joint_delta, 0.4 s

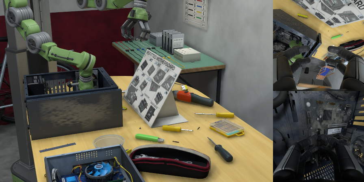R joints -7 9 25 53 147 131 -9, 448 -93 63, -33 21 -92, -79 48 39, 4, tips 19 -8 147, 18 12 148, -18 12 148, -18 -9 147. L joints -9 49 30 35 143 141 -40, 670 29 379, 1 -29 -96, 100 -1 1, 42, tips 18 30 131, 18 -29 130, -18 -29 131, -18 29 131. Torso joints 801. Base. Camera 1822 -1274 759, -62 71 -34, 76 65 -2

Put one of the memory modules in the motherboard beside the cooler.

R499499500501500499501507t500497500i500504499m500504499r500496500 L500500500500500500500501t500500500i500500500m500500500r500500500 B500500500
